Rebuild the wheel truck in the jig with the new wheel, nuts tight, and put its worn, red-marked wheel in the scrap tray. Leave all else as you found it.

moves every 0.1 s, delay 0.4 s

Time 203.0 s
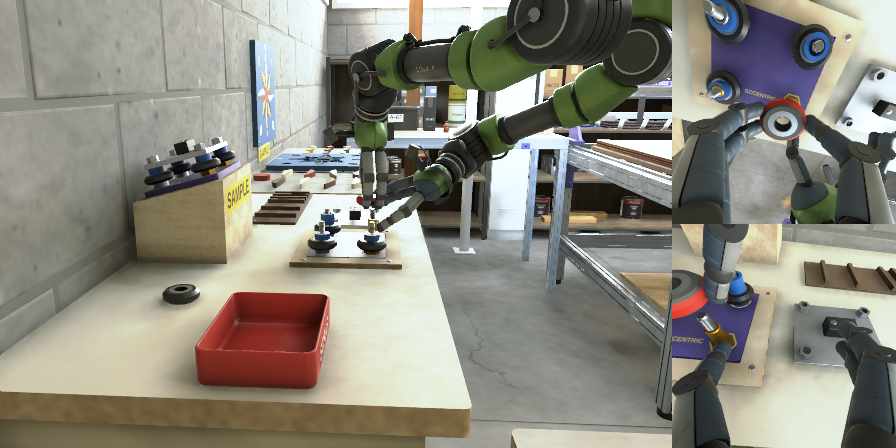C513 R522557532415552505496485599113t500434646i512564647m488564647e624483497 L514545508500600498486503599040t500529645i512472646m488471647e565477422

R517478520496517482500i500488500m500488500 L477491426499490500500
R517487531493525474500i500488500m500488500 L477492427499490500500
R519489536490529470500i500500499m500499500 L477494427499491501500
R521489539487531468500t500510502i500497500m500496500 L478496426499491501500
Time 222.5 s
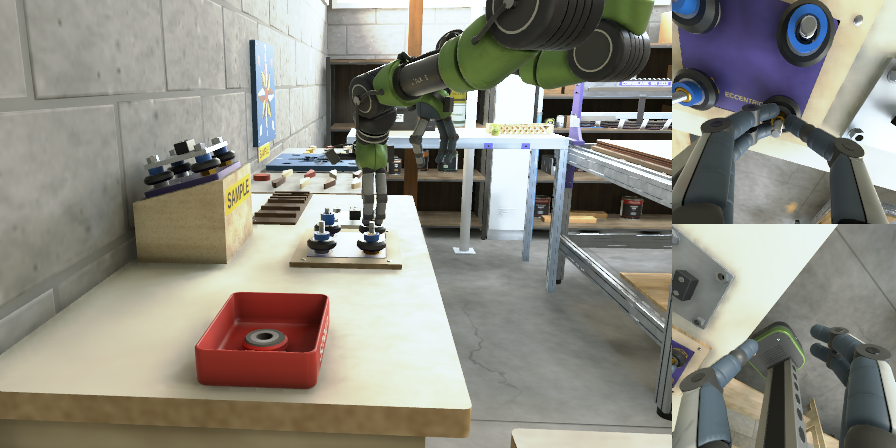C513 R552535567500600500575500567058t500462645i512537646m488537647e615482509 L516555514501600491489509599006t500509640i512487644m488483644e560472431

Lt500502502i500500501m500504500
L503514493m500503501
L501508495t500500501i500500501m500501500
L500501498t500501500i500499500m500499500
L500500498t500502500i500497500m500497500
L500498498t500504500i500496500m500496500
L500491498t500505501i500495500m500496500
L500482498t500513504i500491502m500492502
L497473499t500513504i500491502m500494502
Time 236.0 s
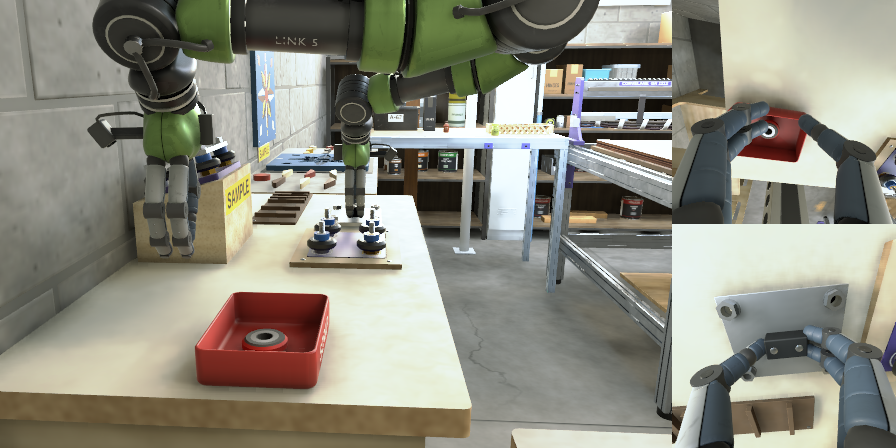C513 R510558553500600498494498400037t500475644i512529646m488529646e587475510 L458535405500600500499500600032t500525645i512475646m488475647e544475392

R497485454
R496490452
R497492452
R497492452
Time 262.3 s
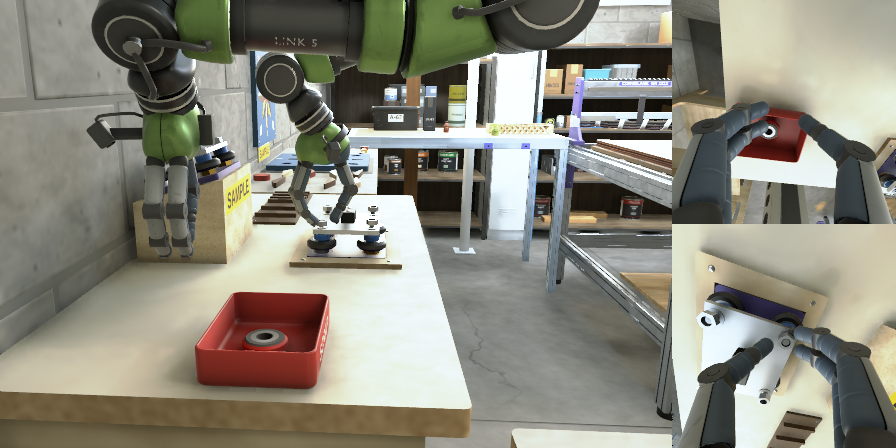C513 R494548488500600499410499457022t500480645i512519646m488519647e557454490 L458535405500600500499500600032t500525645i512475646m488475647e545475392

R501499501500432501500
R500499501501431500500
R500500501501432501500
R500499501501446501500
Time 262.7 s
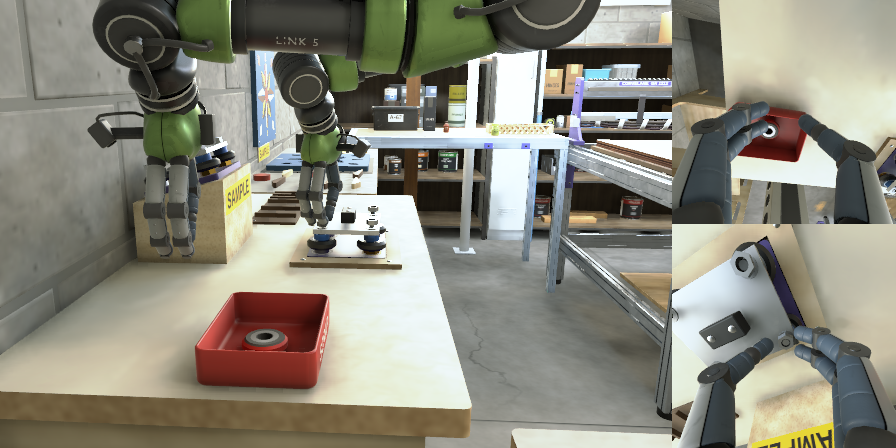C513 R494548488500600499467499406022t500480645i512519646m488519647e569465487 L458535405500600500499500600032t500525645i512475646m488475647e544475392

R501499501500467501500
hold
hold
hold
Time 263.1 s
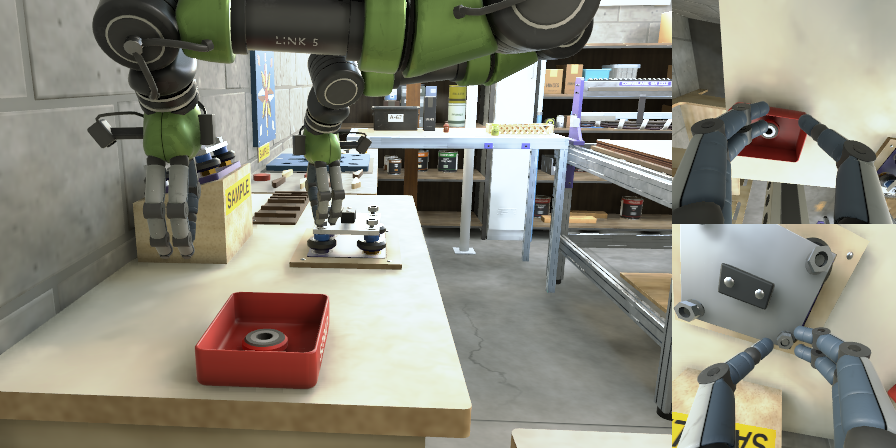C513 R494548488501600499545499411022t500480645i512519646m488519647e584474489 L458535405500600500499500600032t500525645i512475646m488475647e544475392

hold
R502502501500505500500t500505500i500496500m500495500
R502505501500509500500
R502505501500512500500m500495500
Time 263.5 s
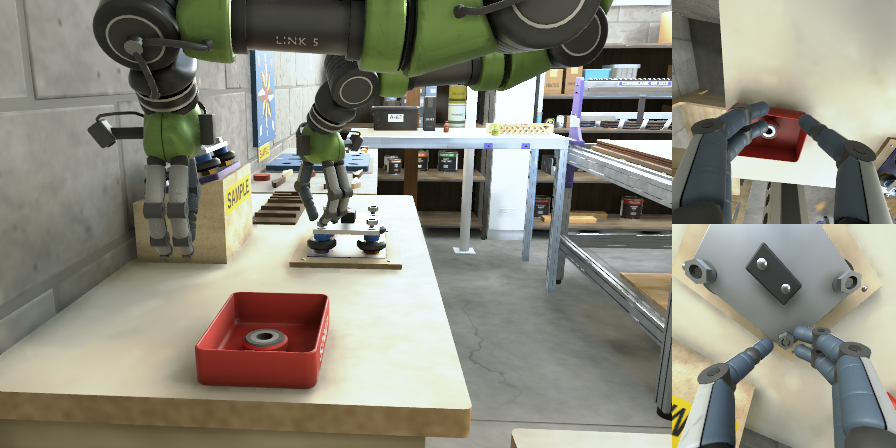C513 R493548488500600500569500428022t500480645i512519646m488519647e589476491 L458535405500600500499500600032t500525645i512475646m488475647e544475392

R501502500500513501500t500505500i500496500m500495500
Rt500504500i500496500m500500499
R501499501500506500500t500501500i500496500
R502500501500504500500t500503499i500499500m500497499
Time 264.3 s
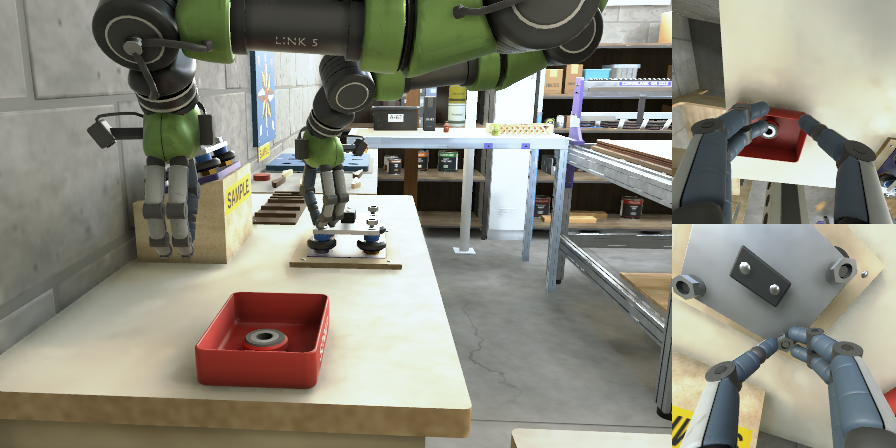C513 R493549488500600500557500418011t500486646i512513646m488515646e587475490 L458535405500600500499500600032t500525645i512475646m488475647e544475392

R503499500500565500500m500491497
R503499500500566499500t500512495i500494498m500490497
R503499500500566499500t500514494i500493497m500489496
R503498500500566499500i500492497
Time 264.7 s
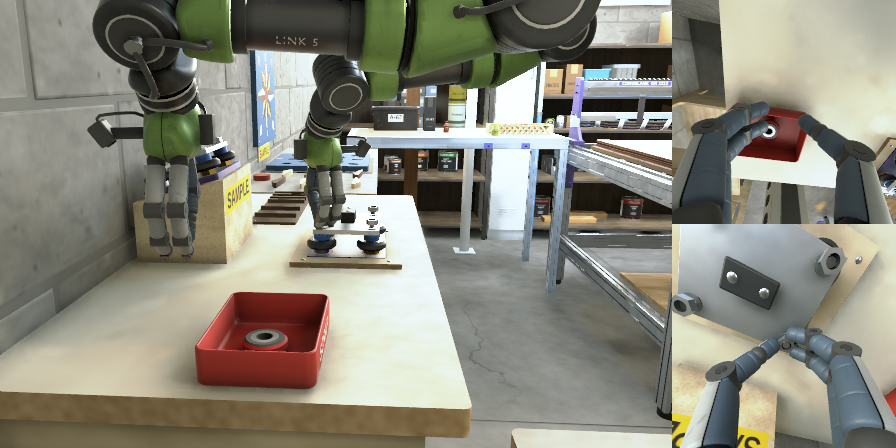C513 R494550489500600499536499407007t500488645i512511645m488512646e583473489 L458535405500600500499500600032t500525645i512475646m488475647e544475392

R503498500500566499500
R503498500499566500500
R503498499499566501500
R503498499499567501500
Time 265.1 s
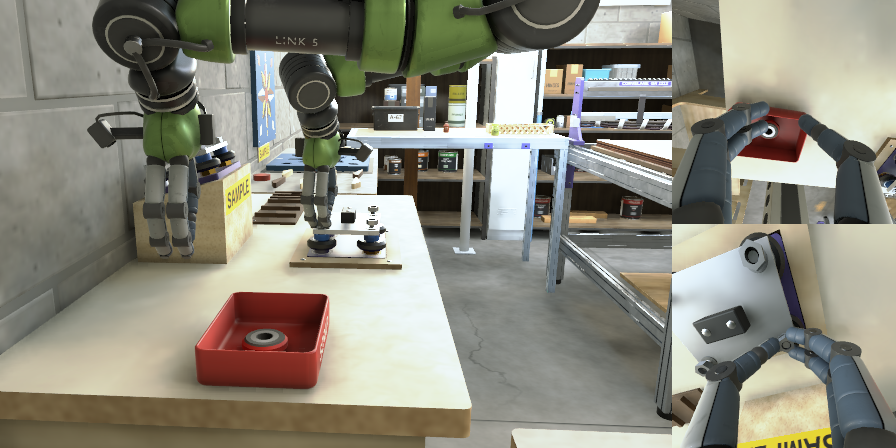C513 R494550488499600499461499408006t500488645i512511645m488511646e568464487 L458535405500600500499500600032t500525645i512475646m488475647e544475392

R503498499499567500500
R502498499499567499500t500512495i500494498m500490496
R502499499499566499500t500510495i500495498m500491496
R501499499499566499500t500510496
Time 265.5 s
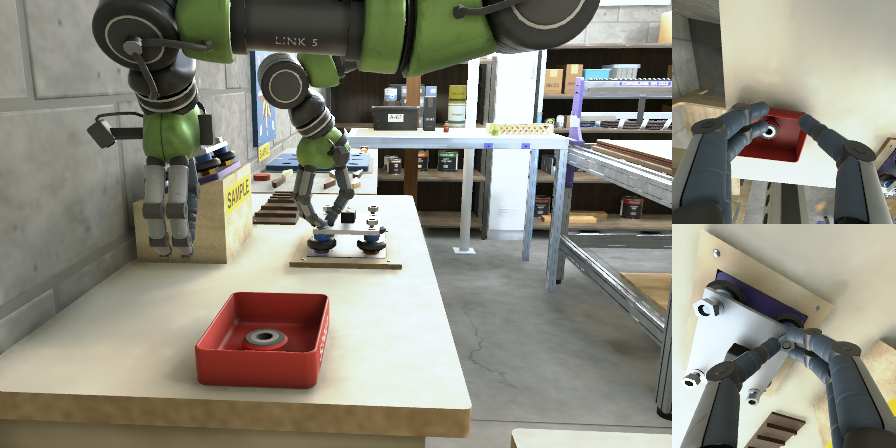C513 R494550488499600500408499461006t500488645i512511645m488511646e555453490 L458535405500600500499500600032t500525645i512475646m488475647e544475392

R501498500499566500500
R501498500499566500500t500511495i500494497m500490496
R501499500499566500500t500510496i500495498m500491497
R501499500499567500500t500511495i500494497m500490496
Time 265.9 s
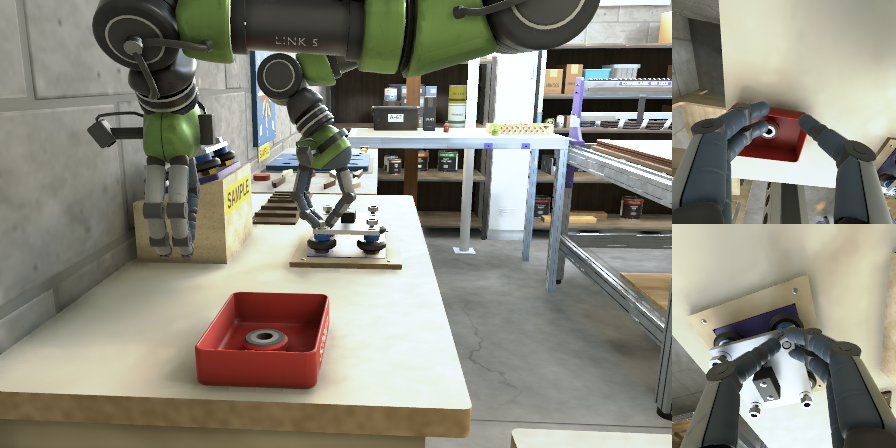C513 R494550488499600501407499537006t500488645i512511645m488512646e556454496 L458535405500600500499500600032t500525645i512475646m488475647e545475392

R501498500499567500500t500513494i500492497m500489496
R501498501499567501500t500514494
R501499501500566501500i500491497m500488495
R502499501500566501500
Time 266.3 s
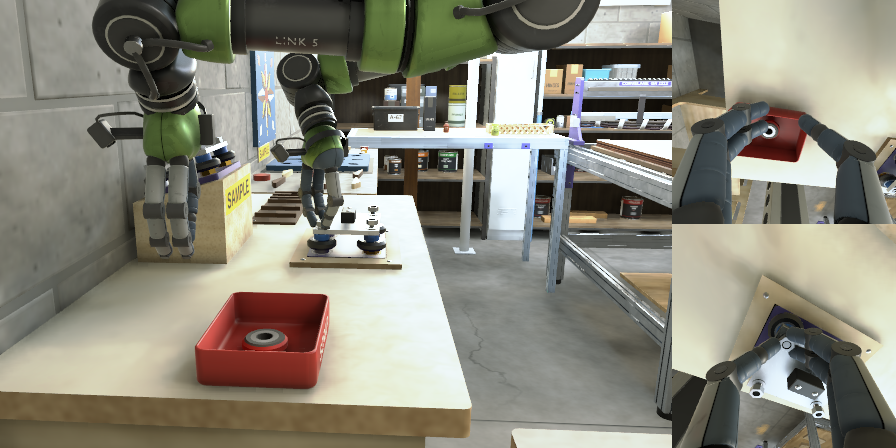C513 R494550487500600501459499591006t500488645i512511645m488512646e569465500 L458535405500600500499500600032t500525645i512475646m488475647e545475392

R502499501500566501500
R502498501500564501500
R501498502500560501500
R500498501501545501500
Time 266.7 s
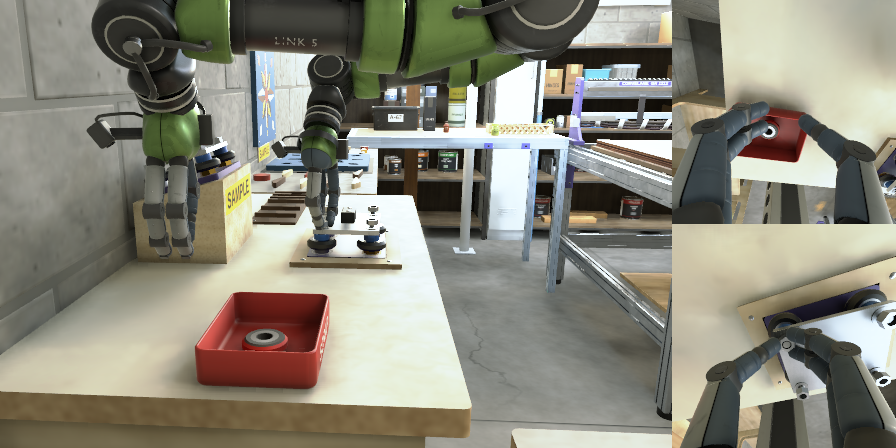C513 R493550487501600500535500594006t500488644i512511645m488511646e584474499 L458535405500600500499500600032t500525645i512475646m488475647e544475392

R500498501501526502500
hold
Rt500513494i500492496m500489496
Rt500509496i500495498m500492497
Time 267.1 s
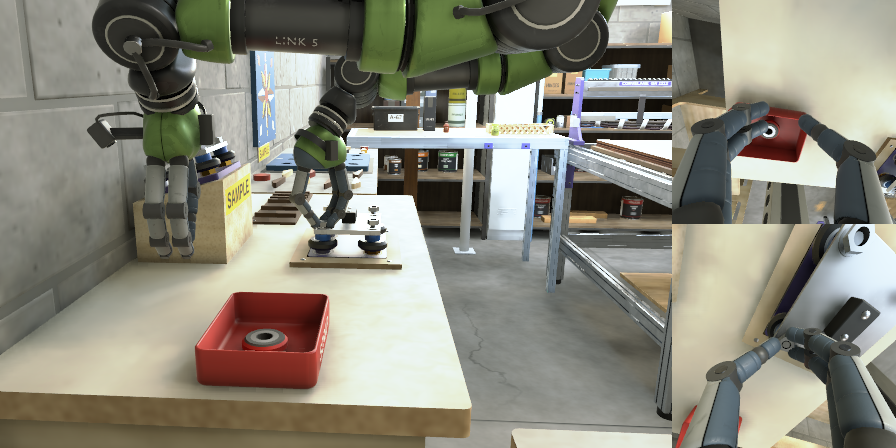C513 R493550487501600499590499544006t500488645i512511646m488511646e594478497 L458535405500600500499500600032t500525645i512475646m488475647e544475392

hold
hold
R501498501500500500500
hold
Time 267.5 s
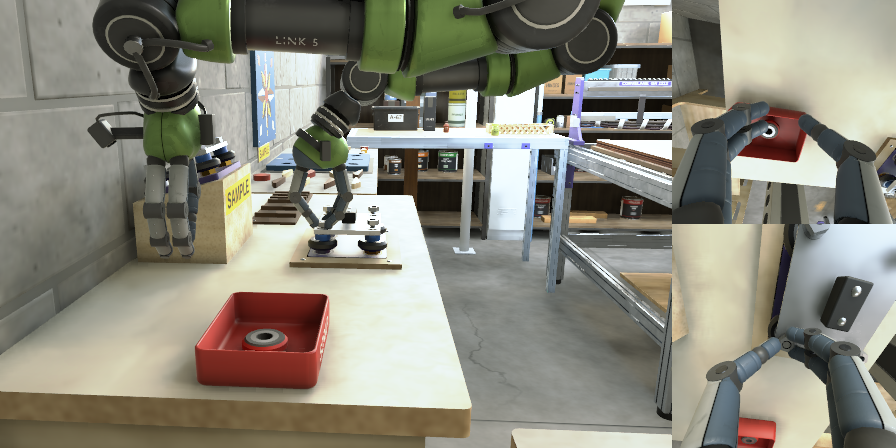C513 R493550488500600499597501523006t500488645i512511646m488511646e596479496 L458535405500600500499500600032t500525645i512475646m488475647e544475392

R501497501
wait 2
Rt500506498i500496498m500495498
R501497501500499500500t500501500i500499500m500499500
R501497501500498500500t500499500i500501500m500501500
R501496500500493500500t500498500i500502500m500502500
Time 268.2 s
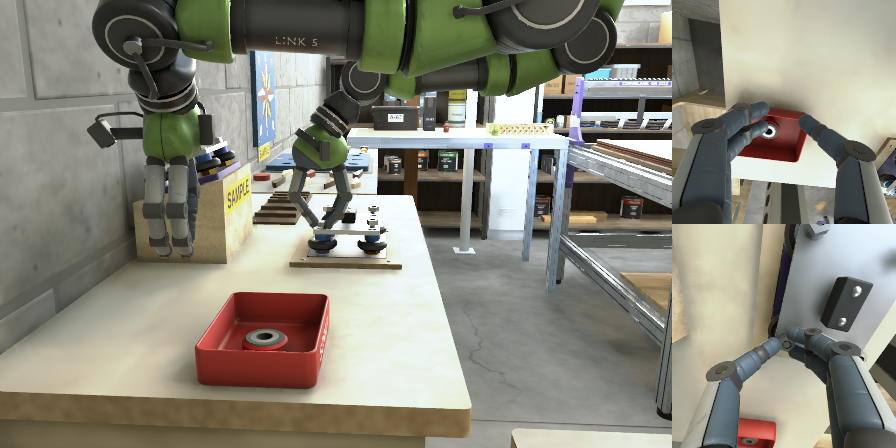C513 R493550488500600500597500523006t500488645i512511646m488512646e596479496 L458535405500600500499500600032t500525645i512475646m488475647e544475392

R502495500500478500500t500497499i500503499m500503499
R502494500500460500500t500495500i500505500m500505500
R502496500500445500500t500495500i500505500m500505499
R502498499500437500500m500504500
R502499499499433500500m500502500
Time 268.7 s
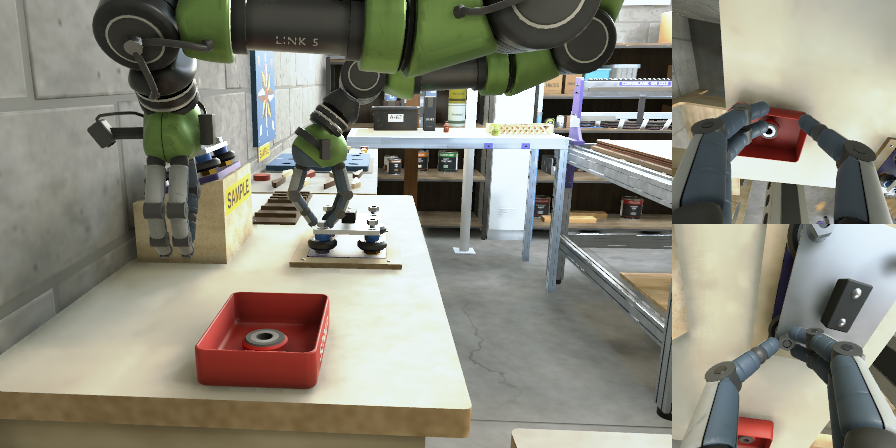C513 R493549488500600500596500527011t500486645i512514646m488514647e596479496 L458535405500600500499500600032t500525645i512475646m488475647e544475392

R501498499499432501500
R502498500499432501500
R502498500499432500500t500499500
R503499501500432500500
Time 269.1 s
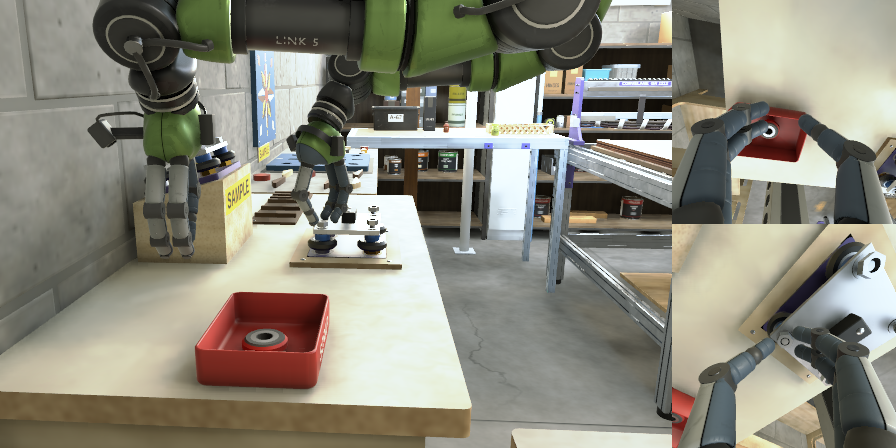C513 R494548487501600501562499578020t500481645i512518646m488519646e591477498 L458535405500600500499500600032t500525645i512475646m488475647e544475392

R503498500500431499500
R503499501500431499500
R503498501500431499500
R503498501500432499500
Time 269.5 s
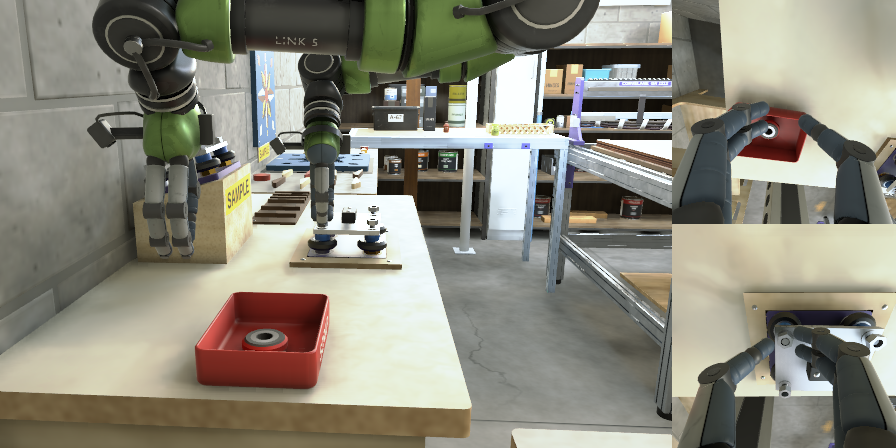C513 R494548487499600500488500599022t500480645i512519646m488519647e578471500 L458535405500600500499500600032t500525645i512475646m488475647e544475392

R503498501500432500500
R503498501500432500500
R503498501500432500500
R503498502500432499500
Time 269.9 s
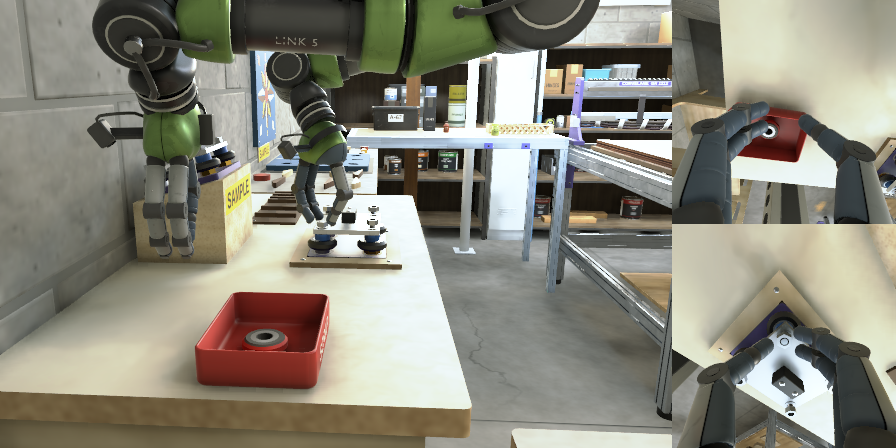C513 R494548488499600500420499560022t500480645i512519646m488519647e562460498 L458535405500600500499500600032t500525645i512475646m488475647e544475392

R503498502501432499500
R502498502501432500500
R501498502501432500500
R501499501501431500500
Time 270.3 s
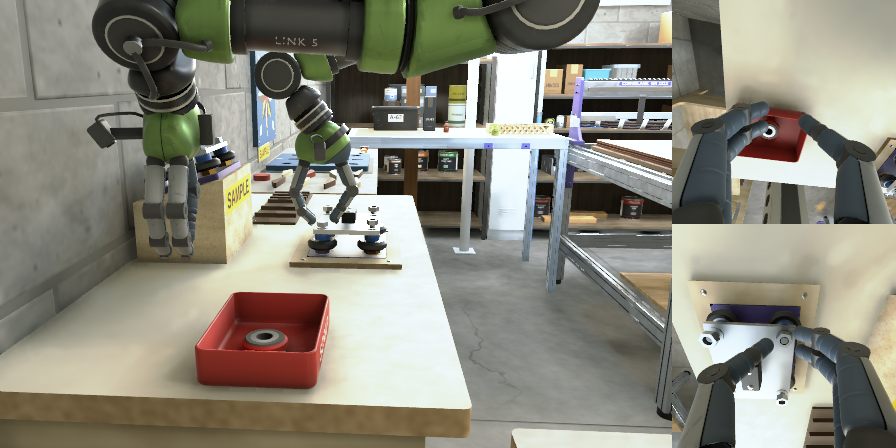C513 R494548488499600499401499485022t500480645i512519646m488519647e555453493 L458535405500600500499500600032t500525645i512475646m488475647e545475392

R501499501501431500500
R501499501500431500500
R501499501500432501500
R501499501500432501500
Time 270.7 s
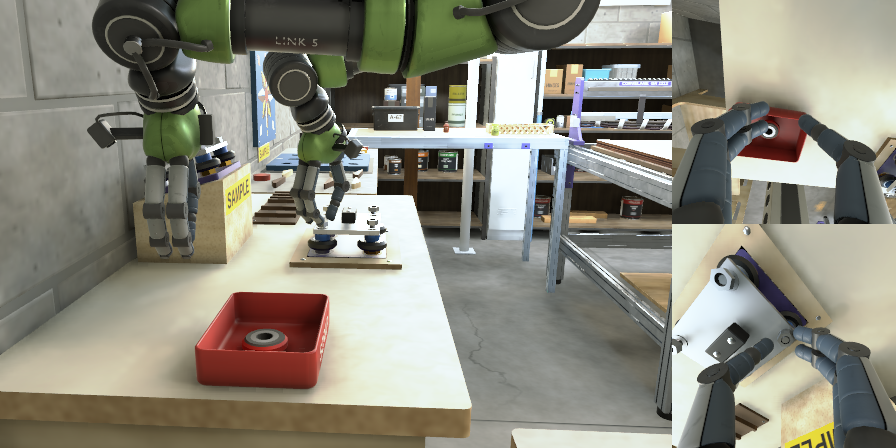C513 R494548488500600499442499419022t500480645i512519646m488519647e563460488 L458535405500600500499500600032t500525645i512475646m488475647e545475392

R501499501501433501500
R500499501501448501500
R501499501501469501500
R501499501500488501500
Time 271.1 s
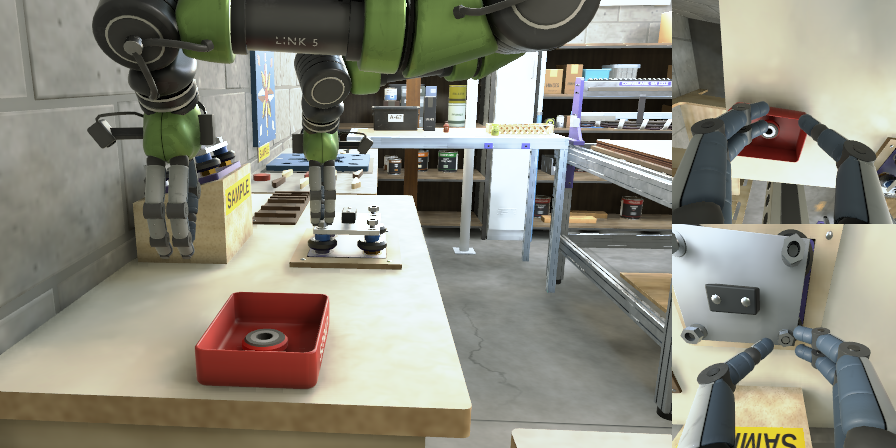C513 R494548488501600499519499402022t500480645i512519646m488519647e577470488 L458535405500600500499500600032t500525645i512475646m488475647e544475392

hold
hold
hold
hold
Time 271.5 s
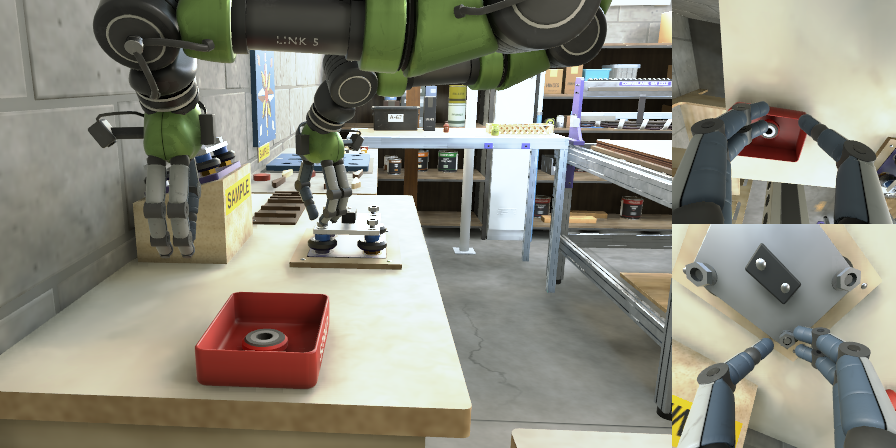C513 R493547489500600500568500426022t500480645i512519646m488519647e589476491 L458535405500600500499500600032t500525645i512475646m488475647e544475392

hold
R502500500
R502501500
hold
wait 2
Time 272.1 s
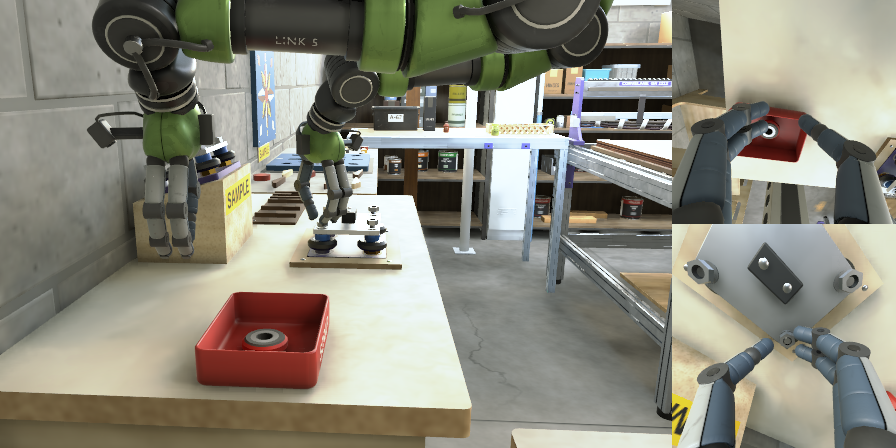C513 R493547489500600500568500427022t500480645i512519646m488519647e590476491 L458535405500600500499500600032t500525645i512475646m488475647e544475392

R501502500500498500500m500498500
R501504500500496500500t500504501i500496501m500495500
R501504500
R502502500500499500500t500504500i500496500m500495500
R502500500500501500500t500506500i500494500m500495500
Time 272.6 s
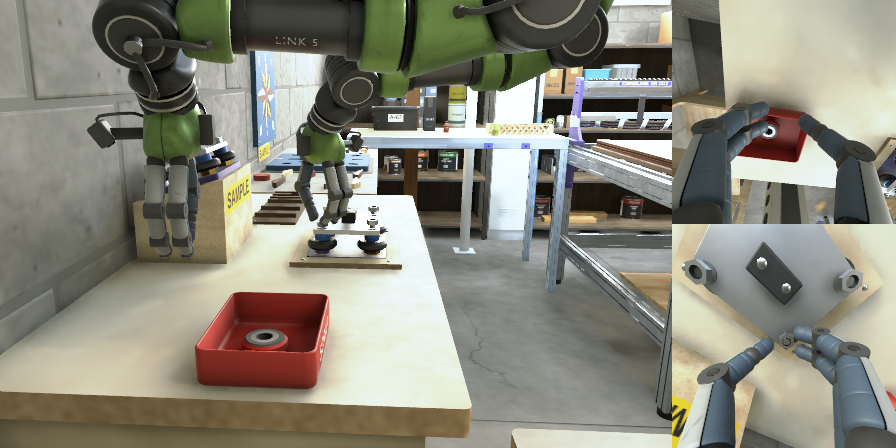C513 R493548488500600500568500427022t500480645i512519646m488519647e590476491 L458535405500600500499500600032t500525645i512475646m488475647e544475392

R502500501500506500500t500503499i500497499m500498499
R502500501500525500500t500507497i500494498m500495498
R502500501500546500500t500510495i500493496m500492496
R502499501500561500500
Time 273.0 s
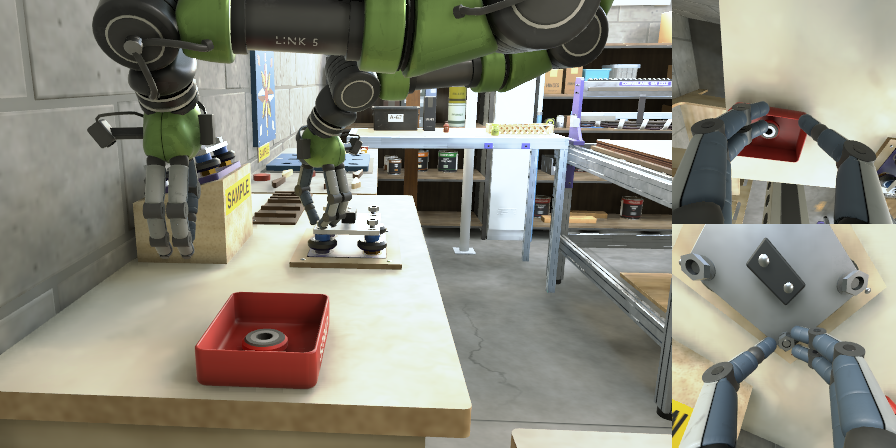C513 R493549488500600500571500429015t500483646i512516647m488515647e590476491 L458535405500600500499500600032t500525645i512475646m488475647e544475392

R502498501500567500500t500511496i500494498m500492497
R503498501500568500500t500512495i500493498m500491497
R503498500501569500500t500513495i500492498m500490497
R503498500501569499500t500514494i500491496m500490496
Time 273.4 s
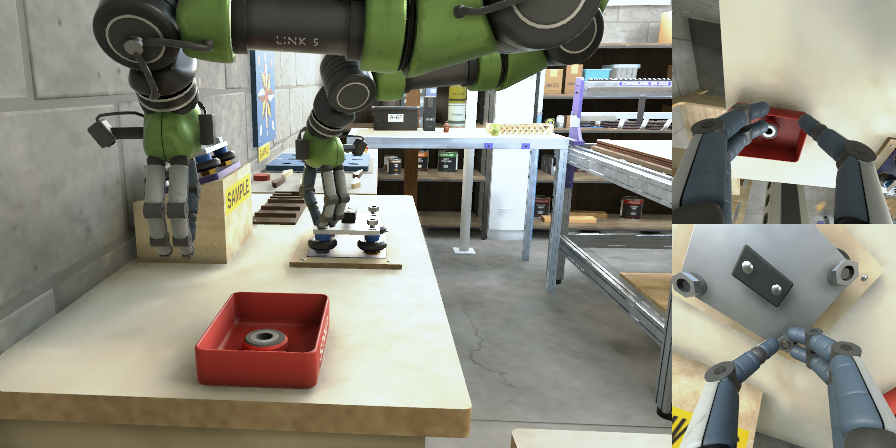C513 R494550488500600499552499415008t500487645i512511646m488512646e586475490 L458535405500600500499500600032t500525645i512475646m488475647e544475392

R503498500500569499500
R503498500499569500500t500513494
R503498500499569500500
R503497499499569500500
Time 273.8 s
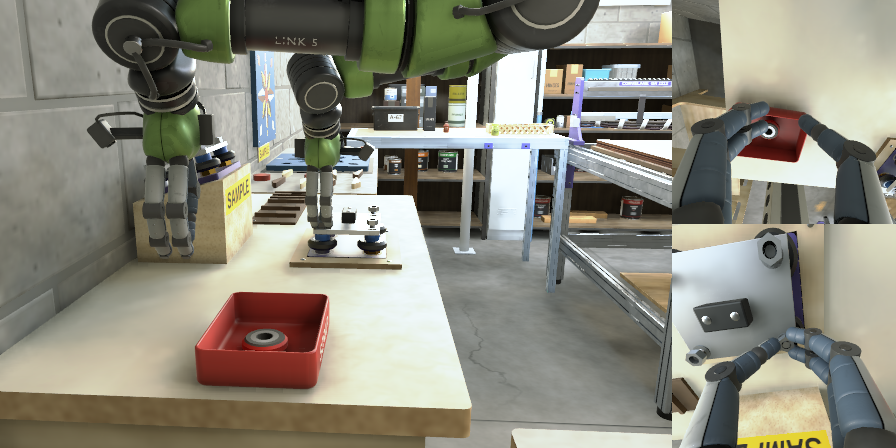C513 R494550488499600499477499403006t500488644i512511646m488511646e572467487 L458535405500600500499500600032t500525645i512475646m488475647e544475392

R502497499499570500500
R502498499499570500500
R501497499499569499500t500508497i500495499m500493498
R501498499499569499500t500509496i500494498
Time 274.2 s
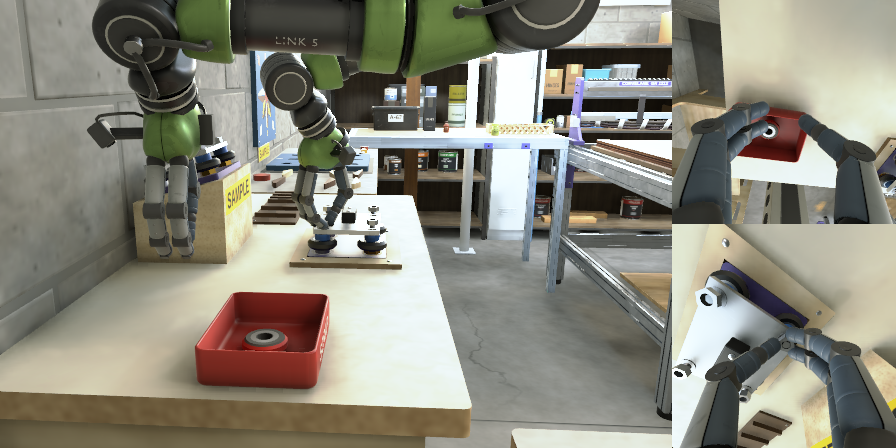C513 R495550488499600500414499449006t500488644i512511645m488511646e557455489 L458535405500600500499500600032t500525645i512475646m488475647e544475392

R501498500499569500500t500511496i500493498m500491497
R501498500499569500500t500513495i500491497m500490496
R501498500499569500500t500511495i500493497m500491496
R501498500499569500500t500512495i500492497m500490496
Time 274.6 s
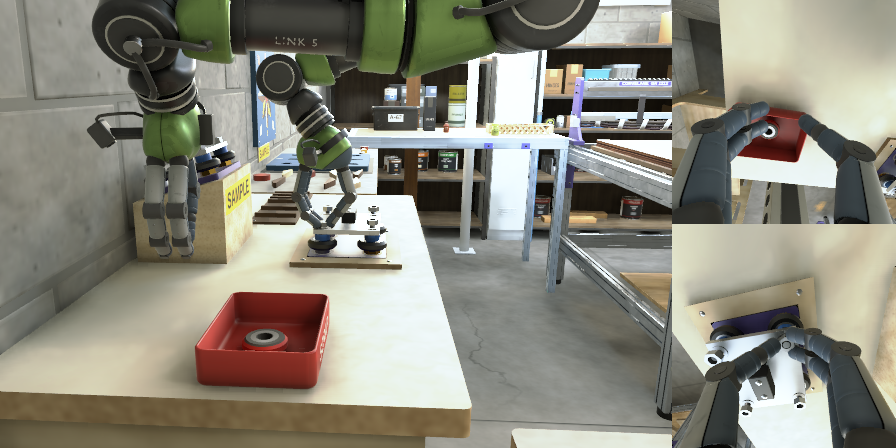C513 R495550487499600501404499528006t500488644i512511645m488511646e555454495 L458535405500600500499500600032t500525645i512475646m488475647e545475392

R501498500499569501500t500513494i500491496
R501498501500569501500t500514494i500490496m500489495
R501498501500569501500
R501498501500569501500
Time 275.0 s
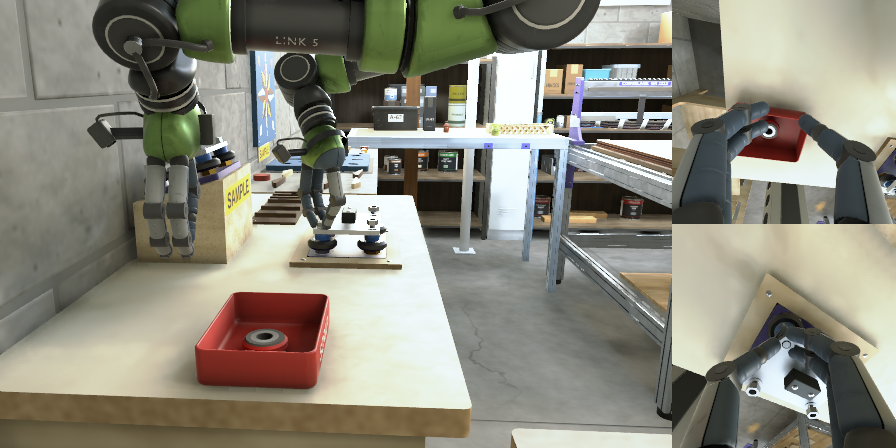C513 R494550487500600501453499589006t500488644i512511646m488511646e568465499 L458535405500600500499500600032t500525645i512475646m488475647e545475392

R501498501500569501500
R501498501500566501500
R500498502500562501500
R500498501501547502500
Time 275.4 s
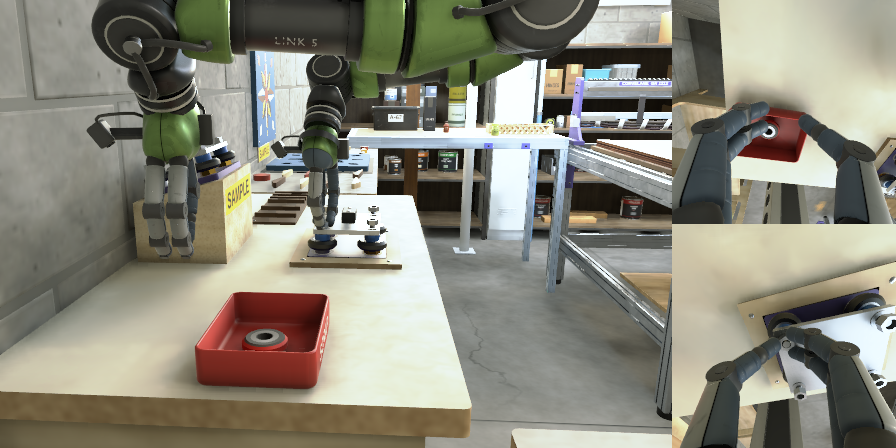C513 R494550487501600500532499595006t500488644i512511646m488511646e583474499 L458535405500600500499500600032t500525645i512475646m488475647e544475392

R500498501501527502500
hold
Rt500513495
Rt500509496i500493497m500493497
